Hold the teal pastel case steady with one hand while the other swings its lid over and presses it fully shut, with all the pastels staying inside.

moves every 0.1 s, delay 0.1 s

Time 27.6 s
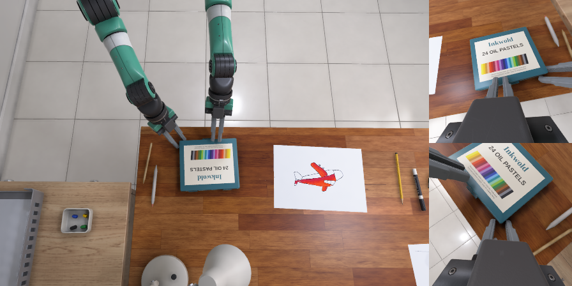C574 R479736316534589470433500426023e435651383 L508727316493581441401500512010e509655410

L493509497
R500500500500500500497 L498509499
R500500500500500500496 L500508500500500500497
R500500500500500500509 L500509500
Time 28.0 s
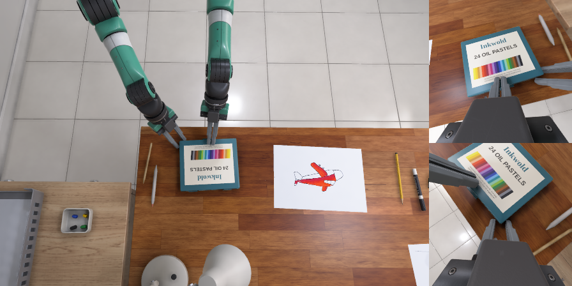C574 R479736316534589470433500426023e435651383 L505730314491581442401500516003e512656407

R501500500500500500497 L500509501
L500511501
hold
R499500500500500500497
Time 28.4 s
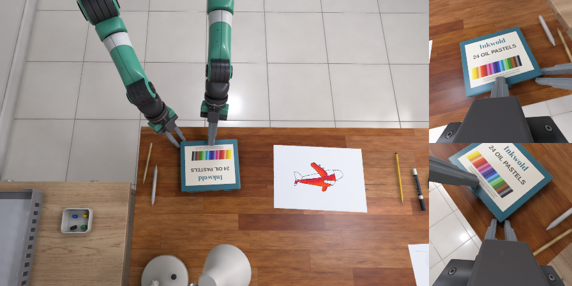C574 R479736316534589470433500426017e435651383 L505730314491580441401500516000e512656407

hold
hold
R500500499500500500497
hold
